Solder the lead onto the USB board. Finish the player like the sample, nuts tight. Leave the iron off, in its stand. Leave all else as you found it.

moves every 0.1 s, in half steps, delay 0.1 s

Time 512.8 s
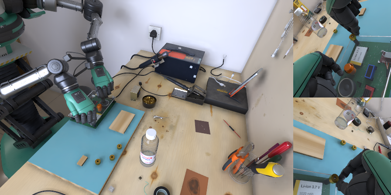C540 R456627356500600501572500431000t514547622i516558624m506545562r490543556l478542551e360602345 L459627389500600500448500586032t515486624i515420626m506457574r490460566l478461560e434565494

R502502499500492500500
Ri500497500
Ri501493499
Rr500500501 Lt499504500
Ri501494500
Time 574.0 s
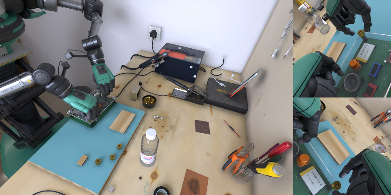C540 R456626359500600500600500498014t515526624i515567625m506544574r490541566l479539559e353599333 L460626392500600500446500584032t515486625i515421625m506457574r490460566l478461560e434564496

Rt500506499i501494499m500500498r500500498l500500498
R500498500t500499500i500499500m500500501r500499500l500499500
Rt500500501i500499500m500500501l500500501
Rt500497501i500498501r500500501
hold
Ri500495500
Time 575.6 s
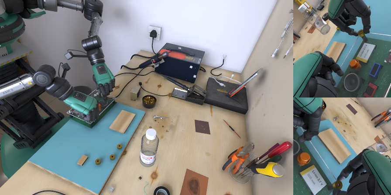C540 R456627359500600500600500498006t515530624i516557625m507544570r490540562l479539556e353599333 L460626392500600500446500584032t515486625i515421625m506457574r490460566l478461560e434564496

hold
Rm500500497r500501497l500501498
R504498499500496500500
R510498499500492500500m500500497l500501498
R514498498500492500500t502510497m500500497r499501498
R514500498500492500500
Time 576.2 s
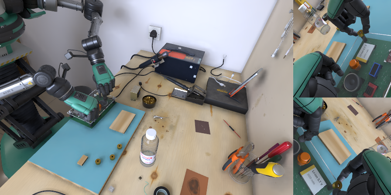C540 R457627359500600500600500502006t515529624i516557625m507544565r490541558l478541552e355598333 L460626392500600500446500584032t515486625i515421625m506457574r490460566l478461560e434564496

R514498498502492499500m500501498r500501499l500501499
R514498498500490500500t501509498i501492498r500502499
R514498498500490500500t501507498i500495498
R513498496500492500500t501505499i501496499m500500501r500501500
R513498496500492500500t501504499i501497499m500499502r500500502l501499501
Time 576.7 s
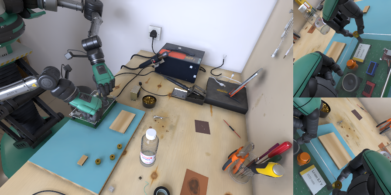C540 R460627359500600500600500509007t515529624i516557625m507545562r490543556l478542551e357597333 L460626392500600500446500584032t515486625i515421625m506457574r490460566l478461560e434564496

R514498498499492498500m500499503r500499502l501499502
Rt500505499r500499502
R502500499500498500500m500500502
hold
Lt500501499
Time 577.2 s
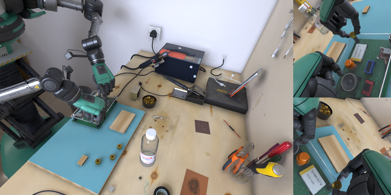C540 R463627358500600500599500514007t516529624i517558625m507544566r490542558l479541553e359595334 L460626392500600500446500584031t515485624i515421625m506457574r490460566l478461560e434564496

Rt500503499i500497499r500500501l500500501 Lt499502499
Rt500501500i500499500r500500501l500500501 L501500498
R500496500t500499500i500501500r500500499l500500499 L501500496
R499478498t500499500i500501500r500500499l500500499 L503500495
R501462489t500498500i500502500 L503500495
R508466460t500497500i500503500r500500501l500500501 L505498495t500499500
R512482430t499495500i499510500m500500502r500499504l500500502 L503498495t500499501
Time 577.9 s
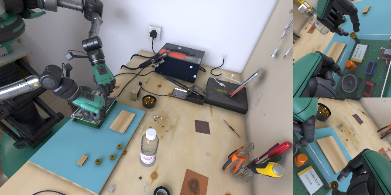C540 R463622356500600500599500514010t516527624i516560625m507544566r490542558l478541553e360593332 L461626391500600500446500584032t515486624i515421625m506457574r490460566l478461560e434565495

R516496408500498500500t499497500r500499505l500500503
R518500402t499500500r500499505l500500503 L499500498
R518502402m499500502r500499503l500500503
R517502404502500499500t500501500m499500505r500500502 L500500500
R515510411r500500502l501499503
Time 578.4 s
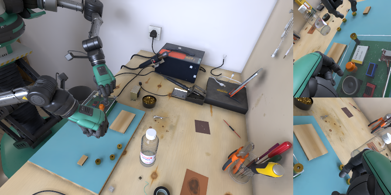C540 R468621333500600500599500515017t515524624i515569625m506544569r490540564l478540557e362587329 L461626390500600500446500584031t515486625i515421625m506457574r490460566l478461560e434565495

R512518424500498500500m500499504
R509530450m500500502l500499501
R506534476l500499500
R500528492
hold
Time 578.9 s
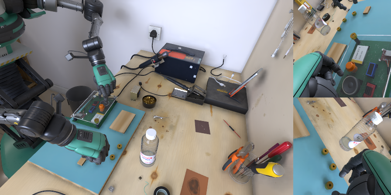C540 R471628320499600501599500516017t515524624i516569625m506544574r490540566l478539559e365584330 L461626390500600500446500584031t515485625i515421625m506457574r490460566l478461560e434565494

hold
R501498502
hold
hold
hold
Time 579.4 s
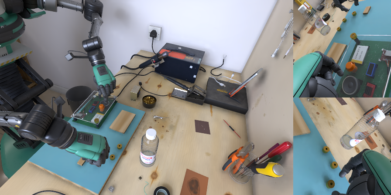C540 R470629320500600500599500516017t515524624i516569625m506544574r490540566l479539559e365585330 L461626390500600500446500584031t515485625i515421625m506457574r490460566l478461560e434565494

R501498502
hold
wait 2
R501512504
R502526508
R502534508
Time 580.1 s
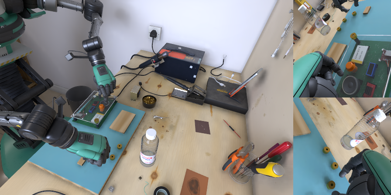C540 R471631321500600500599500516017t515524624i516569625m506544574r490540566l479539559e366585330 L461626390500600500446500584031t515485625i515421625m506457574r490460566l478461560e434565494

R501528504
R501516502
R498506501
hold
Rt500502500i500497500
Rt500504500i500495500
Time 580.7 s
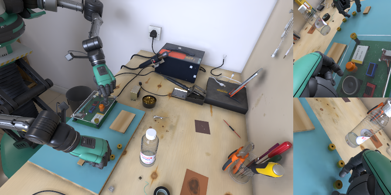C540 R471635321500600500599500516017t515524624i516569625m506544574r490540566l479539559e366586331 L461626390500600500446500584031t515485625i515421625m506457574r490460566l478461560e434565494

hold
Rt500504500i500495500
Rt500503500i500495500
Rt500503500i500495500
Rt500503500i500494500
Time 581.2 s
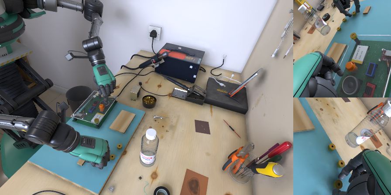C540 R471635321500600500599500516008t515530624i516562626m506544574r490540566l479539559e366586331 L461626390500600500446500584031t515485625i515421625m506457574r490460566l478461560e434565494

Rt500499500i500498499
Rt500504499i501495498m500500499r500500499
Rt500506498i501495498m500500497r500500497l501501498
Rt501507498
Rm500500497r500500497l501500497
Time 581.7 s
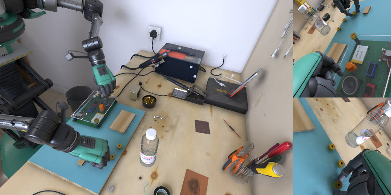C540 R471635321500600500599500516006t515530624i516559625m506544572r490540564l479539558e366586331 L461626390500600500446500584031t515485625i515421625m506457574r490460566l478461560e434565494

Rm500500497r500500497l500500498
Rm500500497l500500498
Rm500500497r500501498l500501498
R500494500
R499470502
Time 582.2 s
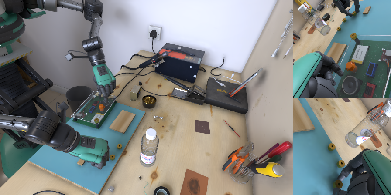C540 R471635321500600500599500516006t515531624i516560625m506544568r491541561l479540555e366586331 L461626390500600500446500584031t515485625i515421625m506457574r490460566l478461560e434565494

R497442505m500500499r499501498
R485430521500492500500
R472438541500482500500e475498476
R455462562500470500500
R445484578501462502500
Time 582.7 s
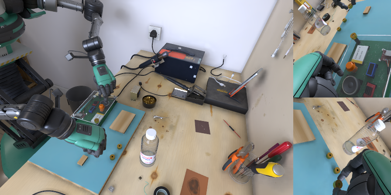C540 R467622327500600500597500524006t515531624i516560625m506544567r490542559l479540554e361586327 L461626391500600500446500584031t515485625i515421625m506457574r490460566l478461560e434565494

R439500586501458502500
R437502588501458502500
R436502590501458502500
R436502590502458501500
R438502590502458501500
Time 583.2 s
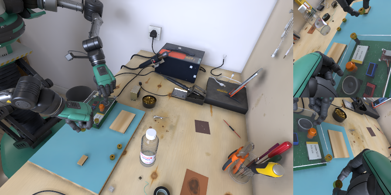C540 R452621348500600499583500556006t515531624i516560625m506544567r490542559l479540554e351592325 L461626390500600500446500584031t515485625i515421625m506457574r490460566l478461560e434565494

R439504587501460502500
R448508575501466502500
R459514555501474502500
R479512529502486501500
R493506512
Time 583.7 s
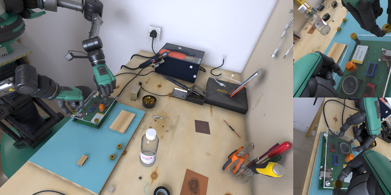C540 R439622365500600499564500577006t515531624i516560625m506544567r490542559l479540554e347596325 L461626391500600500446500584031t515485625i515421625m506457574r490460566l478461560e434565494

R499500502
hold
hold
L500504500
L500510500
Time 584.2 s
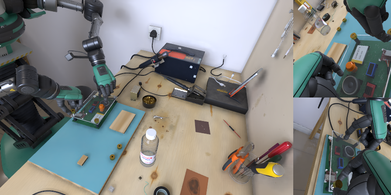C540 R438623366500600500563500578006t515531624i516560625m506544567r490542559l479540554e347596326 L461626390500600500446500584031t515485625i515421625m506457574r490460566l478461560e434565494

L500512500
L500512500
hold
hold
Lt501499500
hold
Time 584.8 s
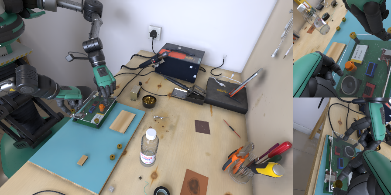C540 R438623366500600500563500578006t515531624i516560625m506544567r490542559l479540554e347596326 L461627390500600500446500584032t514486624i515421625m506457574r490460566l478461560e434565494

hold
R502500499 L499512502i500499500
R503502497 L499514502
R503504497
R501504498 Lt502499500
R502504499
L499512502i500499501
